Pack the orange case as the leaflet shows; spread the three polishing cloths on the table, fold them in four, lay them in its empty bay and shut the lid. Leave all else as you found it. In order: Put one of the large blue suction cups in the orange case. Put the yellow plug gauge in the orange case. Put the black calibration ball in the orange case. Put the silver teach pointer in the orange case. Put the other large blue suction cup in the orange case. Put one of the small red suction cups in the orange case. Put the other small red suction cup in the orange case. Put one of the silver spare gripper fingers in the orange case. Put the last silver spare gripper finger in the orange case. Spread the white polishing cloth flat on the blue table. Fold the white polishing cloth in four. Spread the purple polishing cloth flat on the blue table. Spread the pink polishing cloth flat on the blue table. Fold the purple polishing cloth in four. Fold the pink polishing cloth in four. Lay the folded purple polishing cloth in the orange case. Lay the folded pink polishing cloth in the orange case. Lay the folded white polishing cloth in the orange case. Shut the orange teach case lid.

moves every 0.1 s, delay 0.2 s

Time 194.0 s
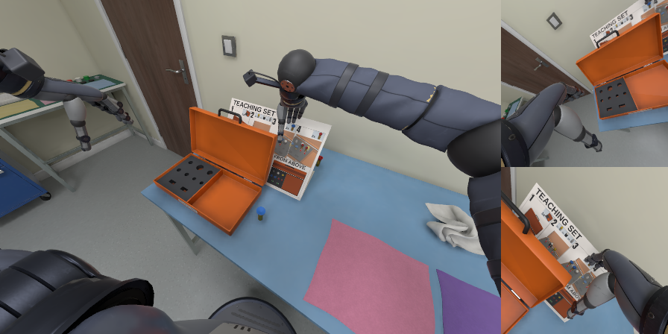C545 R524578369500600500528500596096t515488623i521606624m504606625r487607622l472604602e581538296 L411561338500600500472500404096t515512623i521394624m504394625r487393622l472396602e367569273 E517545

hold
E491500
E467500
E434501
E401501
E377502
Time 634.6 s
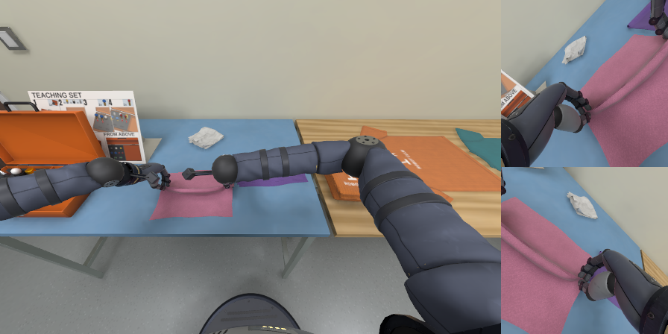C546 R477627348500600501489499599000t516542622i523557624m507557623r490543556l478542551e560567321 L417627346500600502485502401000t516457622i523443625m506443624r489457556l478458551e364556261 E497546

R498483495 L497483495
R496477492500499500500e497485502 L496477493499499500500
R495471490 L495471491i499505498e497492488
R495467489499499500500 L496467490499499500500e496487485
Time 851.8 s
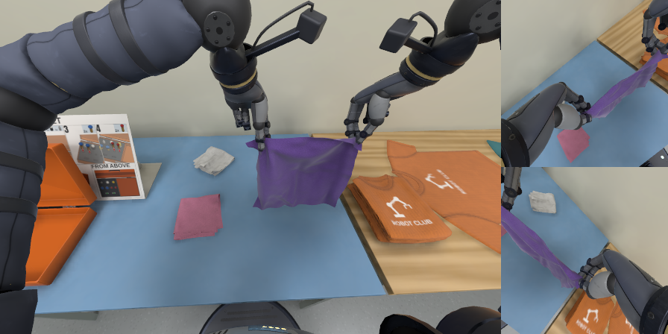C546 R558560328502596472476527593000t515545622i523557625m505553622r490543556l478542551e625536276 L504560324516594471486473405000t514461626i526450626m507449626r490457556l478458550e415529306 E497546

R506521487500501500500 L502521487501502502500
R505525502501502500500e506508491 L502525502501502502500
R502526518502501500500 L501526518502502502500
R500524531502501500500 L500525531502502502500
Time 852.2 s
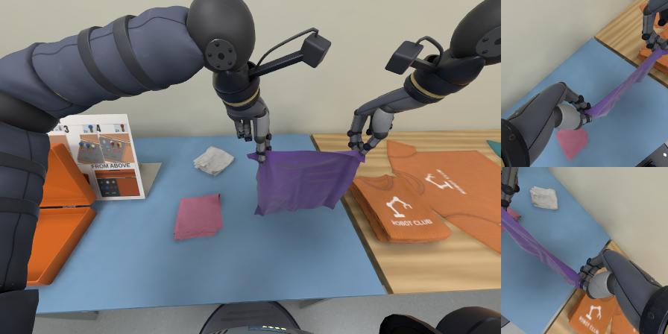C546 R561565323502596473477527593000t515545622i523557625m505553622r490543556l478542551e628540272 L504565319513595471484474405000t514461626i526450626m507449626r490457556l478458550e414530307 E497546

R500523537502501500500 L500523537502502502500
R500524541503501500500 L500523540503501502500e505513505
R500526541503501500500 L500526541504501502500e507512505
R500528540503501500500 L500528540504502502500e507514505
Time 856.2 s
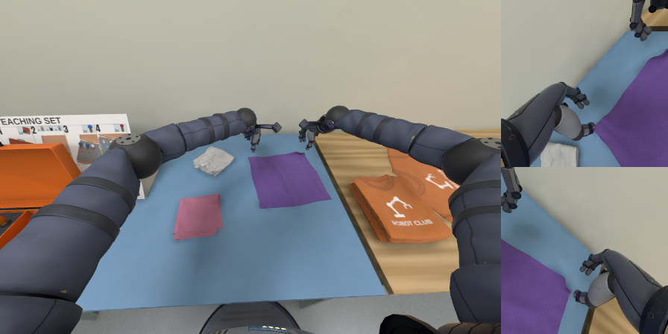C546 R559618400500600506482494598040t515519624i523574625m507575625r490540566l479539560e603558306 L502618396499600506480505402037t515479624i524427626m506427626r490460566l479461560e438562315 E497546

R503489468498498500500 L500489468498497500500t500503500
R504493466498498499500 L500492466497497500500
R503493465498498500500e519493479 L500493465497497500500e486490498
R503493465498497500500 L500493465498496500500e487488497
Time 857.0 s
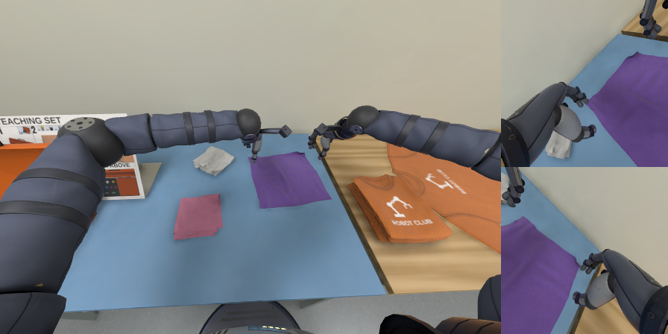C546 R561608374500600502477498597047t515516624i523578625m507578625r490540566l479539560e620551290 L502608369500600502488502401046t515484624i524423626m506422626r490460566l479461560e424552314 E497546

R501497487 L500497486
R501499493 L500498493
L500499498499500500500
hold
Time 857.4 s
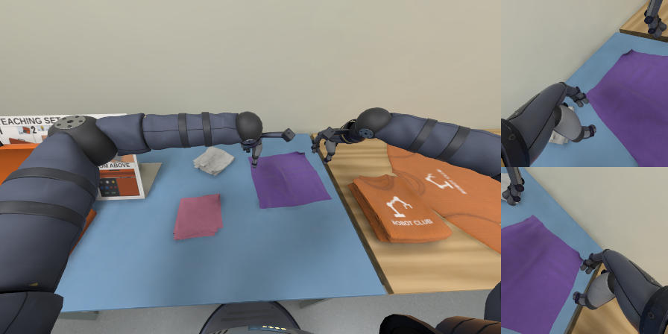C546 R562606366500600501476499597047t515516624i523578625m507578625r490540566l479539560e623551284 L502607362500600501490501401046t515484624i524423626m506422626r490460566l479461560e422551313 E497546

hold
hold
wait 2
R499504501 L501504500500499500500
R500509502m500499500 L502509500500498500500
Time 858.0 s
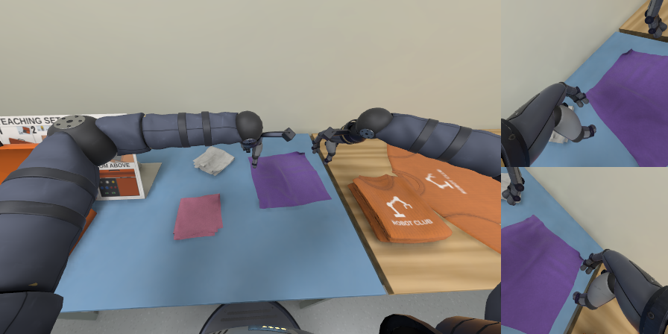C546 R562607366500600501476499597047t515516624i523578625m507578625r490540566l479539560e624551284 L502606362500600500490500400046t515484624i524423626m506422626r490460566l479461560e422551313 E497546

R500515504 L503516500501497500500
R500520506t500501500i500499500 L503521501501495500500t500499500m500501500
R500526507e495505508 L504526501501493500500e510511502
R500530508i501500500 L505530501501493500500
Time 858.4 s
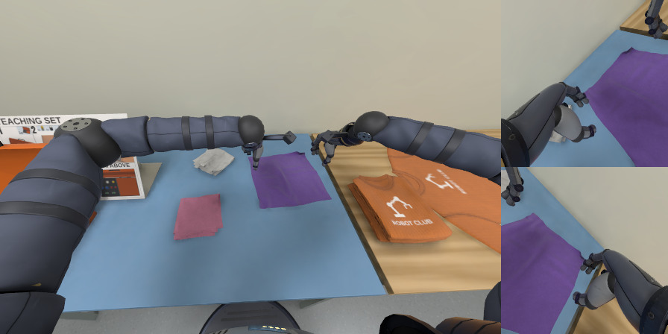C546 R562610367500600501476499597047t515516624i523578625m507577625r490540566l479539560e623552285 L503610362500600500493500400046t515484624i524423626m506422626r490460566l479461560e423553314 E497546

R500528507i500499500 L505528501501494500500
R500524506 L504524500501494500500
R499517505 L503517501501495500500
R499513503 L503514500
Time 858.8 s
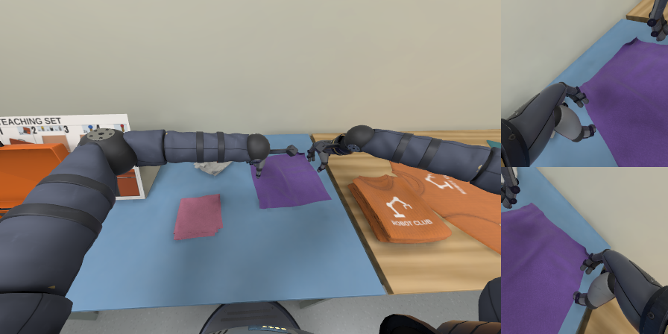C546 R562622370500600500476500597046t515517624i524577625m507577625r490540566l479539560e621556288 L505622362500600501502501400045t515483624i524423626m506423626r490460566l479461560e428560315 E497546

R500513502 L501514500500499500500
R500516500500499500500 L500516499e503505500
R500513500 L500513500e503505500
R500508500 L500507500e502504500
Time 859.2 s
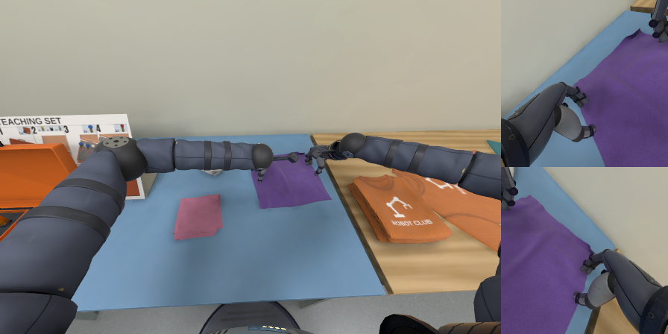C546 R562629372500600501476499597045t515517624i524576625m507577625r490540566l479539560e620559290 L506629363500600502507502400045t515483624i524423626m506423626r490460566l479461560e431564315 E497546

R500505500 L500504500
R500503499 L500503500
L500504500
R500503500
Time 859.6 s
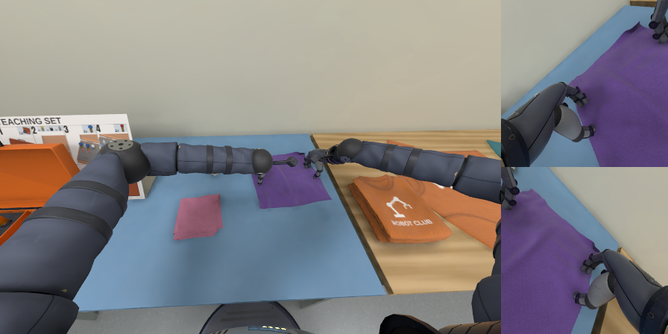C546 R562633372500600501475499597045t515517624i524576625m507577625r490540566l479539560e619560290 L506633363500600502507502400045t515483624i524423626m506423626r490460566l479461560e432565315 E497546

hold
Rt501503500i500499500m500499500 Lt501497500i500503500m500502500
Rt501508499i500496499m500496499r500500498l500500499 Lt501492499i500506499m500505499r500500498l500500498
Rt501514498i500494499m500494499r500500497l501500497 L499503500t501486498i499508499m500507498r500500497
Rt501514498i500493499m500493499 Lt501486498i499507499m500507498l501500497
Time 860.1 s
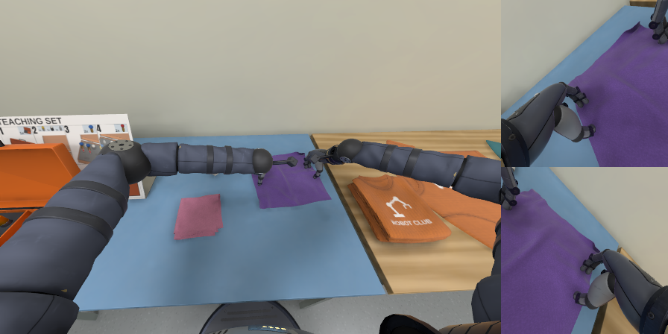C546 R562633372500600501475499597044t515517624i524576625m506577625r490540566l479539560e619560291 L506633363500600502507502400044t514483624i524423626m506424626r490460566l479461560e432566315 E497546

Rt501511498i499494500m500494499r500500497l501501497 Lt501489498i500506499m500506499r500500497
Ri499495500m500495499r500500497 Lr500500497l501500498
Rt500502500i500497500m500497500l500500498 L500502499t500500501l500500498
Rt499498501r500500497l500500498 Lt500503502m500500501r500500497l500500498
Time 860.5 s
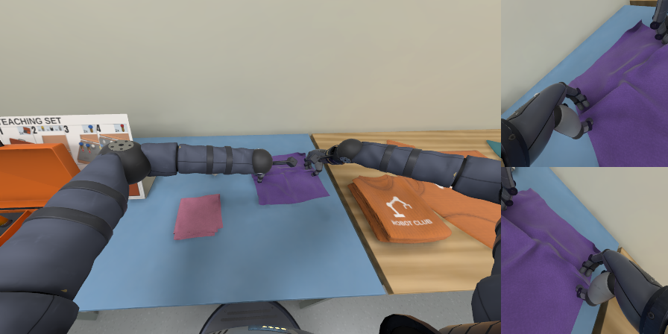C546 R562633372500600501475499597023t516532622i523569624m506569624r490540563l479539556e619560290 L506633363500600502507502400022t516469622i523432625m506432624r490460563l479460557e432566315 E497546

R502501499t499496502m500500501l500500498 Lt499504502i500500501l500500498
Ri500500501 Lt499505501r500499499
Rt500496501i500501501m500501501r500500501l500500501 Lt499506501i500499500r500499501l500500501
Rt500494501i500503501m500502501r500500502l500499504 Lt499507501i500497500m500498500r500499503l500500503
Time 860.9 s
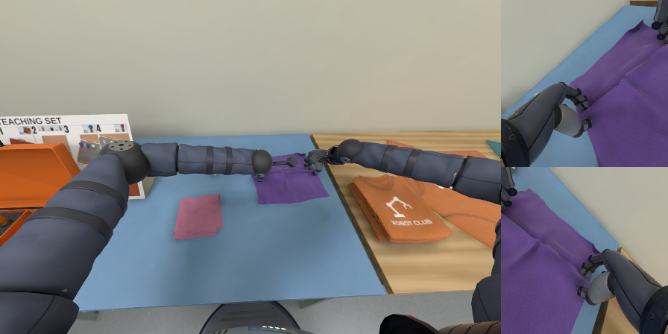C546 R562633372500600501475499597019t516532623i523566624m506567624r490540560l479540554e619560290 L506633363500600502507502400018t516467623i523434624m506433624r490460560l479460554e432566315 E497546

Rt500493501i500504500m500503501r500501505l500499503 Lt500507502i500496501m500497501r500501504l500501503
Rt500493501 Lt500508502r500502503l500500502
R500502500i501503500m500503500r500501503l500500502 Lt500508502r500501503l500500502
Rt500498501m500501501r500500503l501500503 Lt500503501i500501500m500501500r500499503l500500503
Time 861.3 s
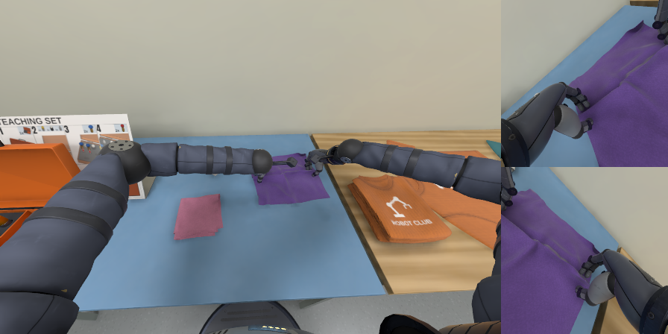C546 R562633372500600501475499597025t515528624i523568625m506568625r490540562l478539556e619560290 L506633363500600502507502400024t515470623i523431625m506432625r490460562l479461556e432566315 E497546

Rt500505500i500498500m500498500r500500501l501500502 Lt500503501i500502500r500499501l500500502
Rt501511498i499495499m500494499r500500498l501501499 Lr500499501
Rt501514497i499493499m500493498l501500497 Lt500504501m500501500
Rt501512497i499494499m500494498r500500497 Lt500501500i500503500m500503500
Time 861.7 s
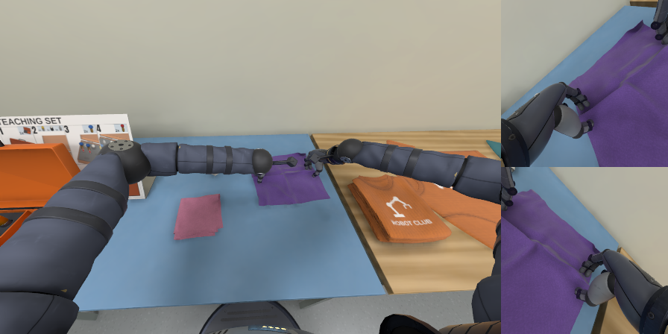C546 R562633372500600501475499597029t515526624i524570625m506569625r490541566l479539559e619560291 L506633363500600502507502400027t515473624i523431626m506431625r490460566l478461559e432566315 E497546

Rm500496499r500500497l500500498 Lt500496499i500504499m500502499l501500500
Rt500504499i500497500m500497500r500500497l500500498 Lt501490497i500506498m500505498r500500497l501500498
Rt500500501r500500497l500500498 Lt501486497i499507498m500505498
R500501501t499497502i500500501m500500501r500500497l500501498 Ll501500497
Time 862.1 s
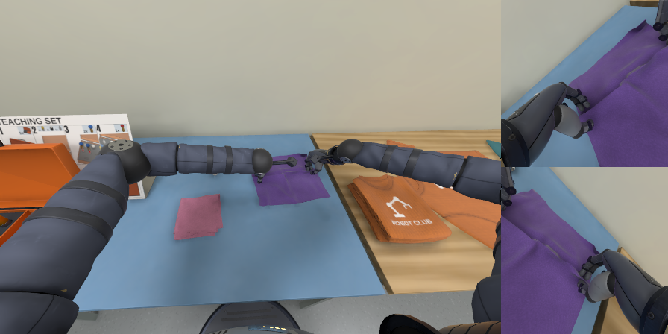C546 R562633372500600501475499597008t516540621i523563624m506562623r490541562l479539556e619560290 L506633363500600502507502400024t515472624i523434626m506434625r490460566l478461559e432566315 E497546

Rt499496502l500501498 Lr500500497
Rt499496501i501501501r499501498 Lt500499500m500501500l500500498
Rr499501500l500501500 Lt500503501i501499501m500500501r500500497l500500498
Rt500497501m500500501r500501502l500500502 Lt500504501r499500497l500500498
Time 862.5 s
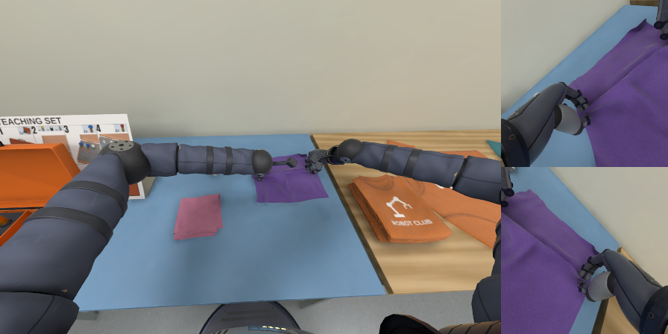C546 R562633372500600501475499597007t516539623i523561624m506561624r490541559l479540553e619560290 L506633363500600502507502400005t516460621i522441624m506438623r491460562l479461556e432566315 E497546

Rr500500503 Lt499505502i501498501r499499498l500499498
Rt500498501i500502501m500501501r500499503l501499503 Ll500499499
Rr500499503 Lt499504502m500499501r500499501l500499501
Rl500499502 Lr500500502l500500502
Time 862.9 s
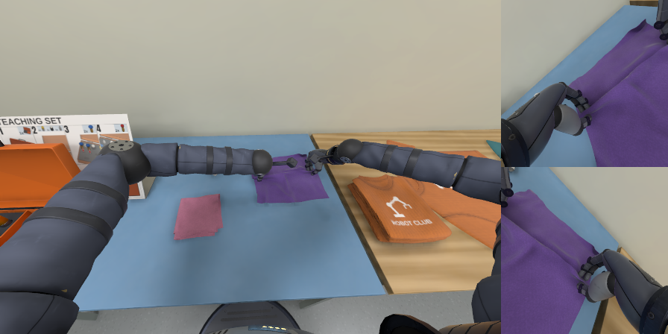C546 R562633372500600501475499597010t515536623i524561625m506560625r490541560l478540554e619560290 L506633363500600502507502400008t516462622i523441624m506438624r490460559l479460554e432566315 E497546

Ri500501500 Lr500500503l500501502
Rr500500501l500500501 Ll501501502
Rt500502500i500499500m500499500 Lt500500499i500502500m500502500r500500502
R500502500t501507498i500497499m500496499r500500499l501501499 Lt500495499i499504500m500504499r500499500l501500500
Rt501511497i499494499m500494498r500500497l501501498 Lt501491497i499506499m500506498r500499497l500499498
Rt501510496
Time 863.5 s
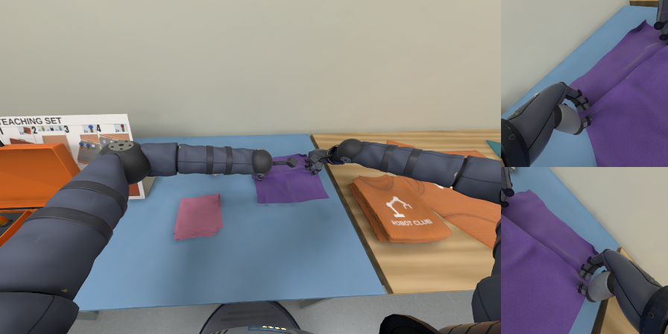C546 R562633372500600501475499597011t515536624i523562625m506561625r490540563l478539557e619560291 L506633363500600502507502400009t515463623i524439625m506438625r490459562l479460556e432566315 E497546

Rt500507498m499497499r500500497l500500498 Lt501493498i500504499m500505499l500499498
Ri500497499m499497499r500500497l500500498 Lm500504499r500499497l500499498
Rl500500498 Lt500494498i500504499l500499498
Rt500506498i500496499m500497499r500501497l500501498 Lm500504498r500499497l500499498
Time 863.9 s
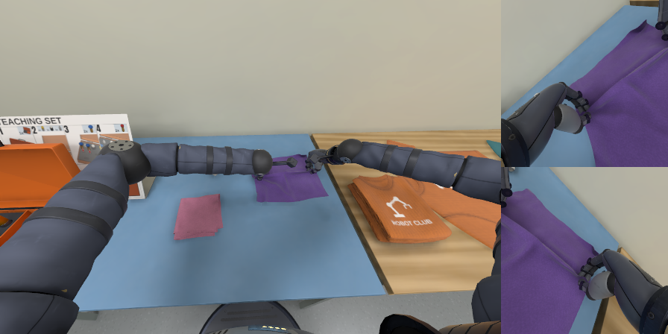C546 R562633372500600501475499597000t516543621i523558624m506556623r490541561l479540555e619560290 L506633363500600502507502400000t516458622i523443624m506442624r490458560l478459554e432566315 E497546

Rm500497499l500501498 Lt500493498
Li499504499l500500499
R501502500t500506498i499496499m500496499r499501499l500501499
R501501500 L501501500i499505498m499505498
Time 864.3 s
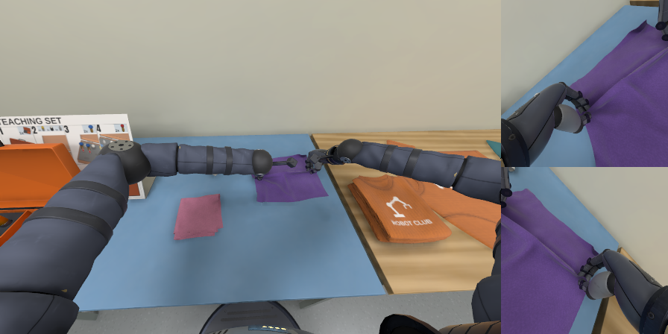C546 R562633372500600501475499597000t516544622i523557624m506555624r490541557l478541552e619560290 L506633363500600502507502400000t517457622i524443624m507442624r490457556l478458552e432566315 E497546

R501499500r500501499 L500499500
R500496500t500507498i499495499r500501499 L500496500
R500492500 L500492501
R499487500m500496498 L499488500
R499484500t500508497i500495498m500495498 L499484500
R499485500i500494498 L500485500
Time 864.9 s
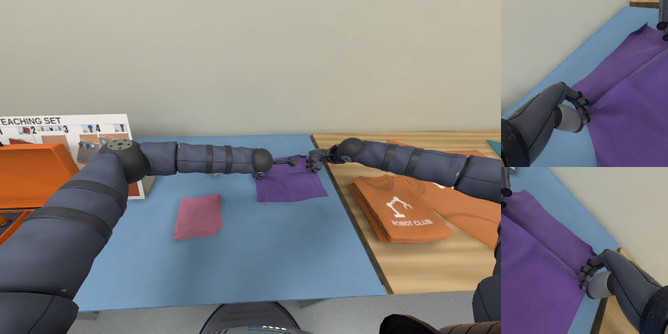C546 R562632371500600500475500597000t516544622i523557625m506555624r490543556l478542551e620560290 L506632362500600502507502400000t517457622i523443624m506443624r490457556l478458551e431565315 E497546

hold
hold
hold
R500500500t500509497 L499500500
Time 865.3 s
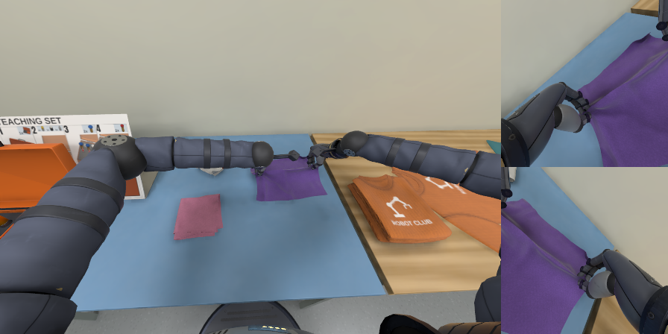C546 R562626372500600501475499597000t517544623i524556625m506555624r490543556l478542551e620558289 L506626363500600502507502400000t517457622i523443624m506443624r490457556l478458551e431563315 E497546

Re499496502
hold
Rm500495498
hold
